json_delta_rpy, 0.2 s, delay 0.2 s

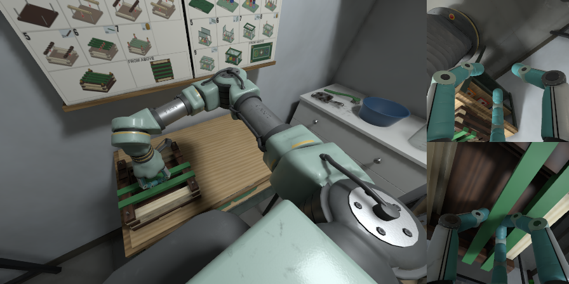R 437 -40 235, 8 -2 -100, -99 12 -8, 15, tips 0 -23 146, 7 10 142, -6 10 142. L 301 403 297, 0 -1 -100, 29 96 0, 49, tips 0 33 147, 28 -17 146, -28 -16 147. Base. Head -34 46. Camera 92 -43 715, 57 -40 -72, -57 -82 0

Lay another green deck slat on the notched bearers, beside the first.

{"right": {"grip": 0.16, "thumb": {"thumb_x": 0.0, "thumb_y": -2.9, "thumb_z": 0.0}, "index": {"index_x": 3.7, "index_y": 1.3, "index_z": 0.2}, "middle": {"middle_x": -3.2, "middle_y": 1.4, "middle_z": 0.3}}}
